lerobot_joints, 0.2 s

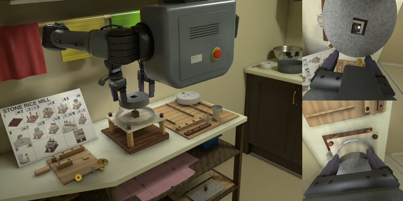R joints 96 26 -110 108 -68 0 80, 428 -86 245, 0 7 -100, -100 -2 0, 82. L joints 94 24 -108 107 -70 -1 81, 427 77 244, 0 -6 -100, -100 1 0, 81. Torso joints 719. Base. Camera -775 689 776, 77 -51 -37, -57 -82 -6
{"right_j1.pos": 95.5, "right_j2.pos": 25.5, "right_j3.pos": -110.3, "right_j4.pos": 107.7, "right_j5.pos": -67.6, "right_j6.pos": -0.1, "right_j7.pos": 79.8, "right_grip.pos": 87, "left_j1.pos": 93.8, "left_j2.pos": 24.4, "left_j3.pos": -108.2, "left_j4.pos": 106.8, "left_j5.pos": -69.5, "left_j6.pos": -0.8, "left_j7.pos": 81.2, "left_grip.pos": 87, "t1.pos": 719.4, "forward.pos": 0.0, "left.pos": 0.0, "turn_left.pos": 0.0}

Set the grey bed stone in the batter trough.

{"right_j1.pos": 92.6, "right_j2.pos": 25.0, "right_j3.pos": -111.9, "right_j4.pos": 105.8, "right_j5.pos": -62.2, "right_j6.pos": -2.4, "right_j7.pos": 77.5, "right_grip.pos": 85, "left_j1.pos": 90.3, "left_j2.pos": 24.3, "left_j3.pos": -108.8, "left_j4.pos": 104.9, "left_j5.pos": -64.8, "left_j6.pos": -3.6, "left_j7.pos": 78.5, "left_grip.pos": 85, "t1.pos": 722.3, "forward.pos": 0.0, "left.pos": -0.2, "turn_left.pos": 0.0}
